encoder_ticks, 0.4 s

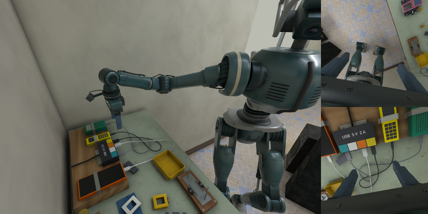R joints -43 62 73 83 65 -112 14, 180 -696 944, 1 0 -100, -78 -63 -1, 80. L joints 129 14 -90 91 -52 98 -100, 353 -4 1187, 0 0 -100, 0 -100 0, 110. Torso joints 372. Base. Camera 686 -413 1343, -85 -13 -51, -16 99 0
1561,2748,2883,2991,2784,779,2205,80,3516,2206,1027,3086,1461,3165,914,110,372,0,0,2048

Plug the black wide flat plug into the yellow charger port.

1541,2756,2923,3006,2795,747,2216,110,3516,2206,1028,3086,1461,3165,914,110,372,0,0,2048
